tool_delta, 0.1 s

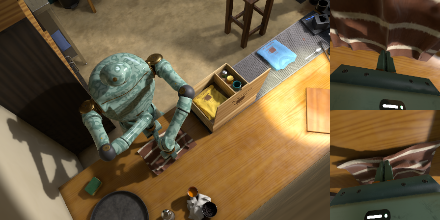R -293 1605 604, 12 98 -15, 80 -1 60, 2. L -189 1606 473, 6 100 -7, 80 0 60, 2. Base. Camera 1650, -13 89 44, 99 15 0

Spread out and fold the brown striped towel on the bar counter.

R510500503500502500502 L505500505500501500498 B500500500
